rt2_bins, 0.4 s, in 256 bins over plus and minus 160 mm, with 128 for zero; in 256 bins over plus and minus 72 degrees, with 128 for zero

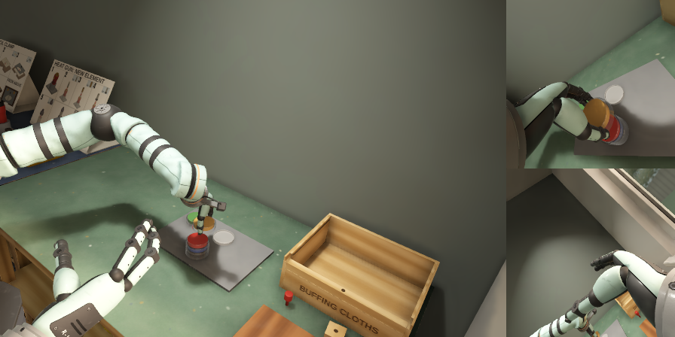R 438 -257 407, 9 98 15, 96 -12 25, 81, tips 13 -10 103, 18 89 104, 3 90 105. L 631 156 109, 1 0 -100, -42 -91 0, 55, tips 12 -7 105, 19 -74 106, 4 -74 105. Base. Camera 481 -625 693, 29 84 -46, 96 -27 10

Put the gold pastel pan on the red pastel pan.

0 128 128 128 128 128 128 0 128 128 128 128 128 128 128 128 128 117 140 129 128 128 142 129 128 128 128 128 128 128 128 128 128 128 128 128
